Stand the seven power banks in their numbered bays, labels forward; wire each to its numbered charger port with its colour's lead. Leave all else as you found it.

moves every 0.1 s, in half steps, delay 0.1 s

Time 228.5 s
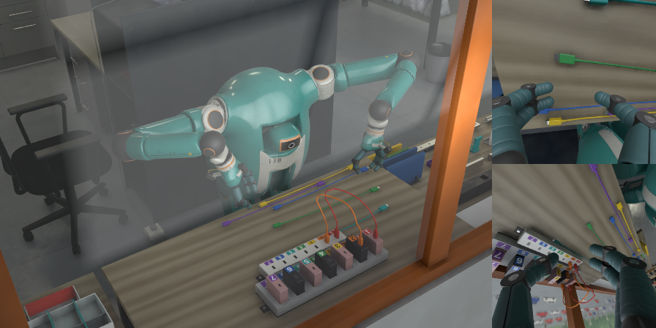C534 R496764593540590516513478597045t500468645i512531647m488531647e406727613 L600797672486599491417484447058t500538636i512463637m488463637e644725741

hold
hold
hold
B496498500
B485494500
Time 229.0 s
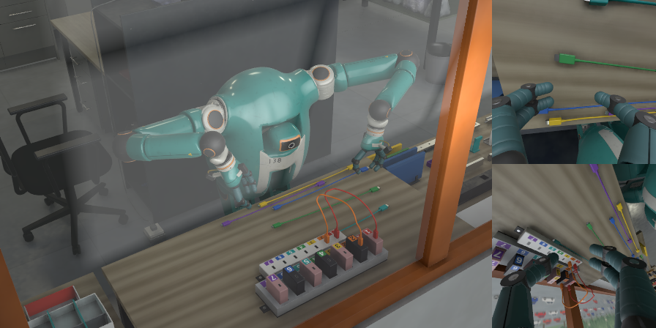C534 R496764593539591516512478597045t500468645i512531647m488531647e406728613 L600797672486599491417484447058t500538636i512463637m488463637e643725741

R496500503 L497500501 B471488501
B459484501
B452481501
B453481501
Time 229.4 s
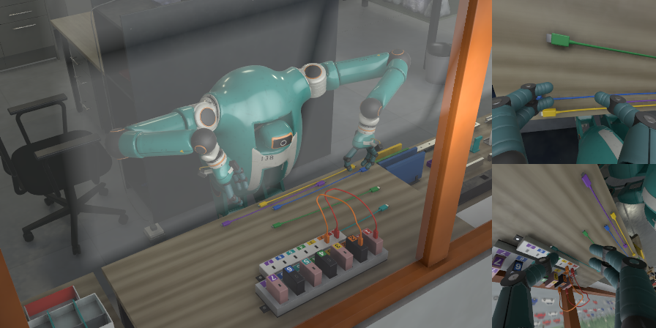C534 R487764600539591516512478597045t500468645i512531647m488531647e397728620 L591797678486599491417483447058t500538636i512463637m488463637e634725748

B461485501
B475490500
B490496500
hold
